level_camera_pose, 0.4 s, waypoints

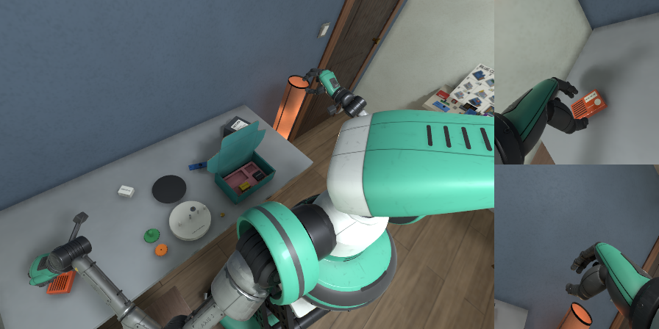R 324 500 861, -51 56 65, -35 -83 44, 28, tips 14 16 124, 21 58 125, 4 59 125, -10 40 66, -21 39 60. L -433 822 189, 0 100 1, 99 0 10, 60, tips 17 -18 125, 20 -93 127, 4 -92 128, -10 -40 67, -21 -38 61. Base. Camera 904, 12 78 62, 99 -15 0
R581625465449556565465417544028t500500500i500500500m500500500r500500500l500500500 L392706297500600501599500510060t500500500i500500500m500500500r500500500l500500500 B500500500

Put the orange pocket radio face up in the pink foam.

L392706297500600501599500510068t501499499i500493500m500488497
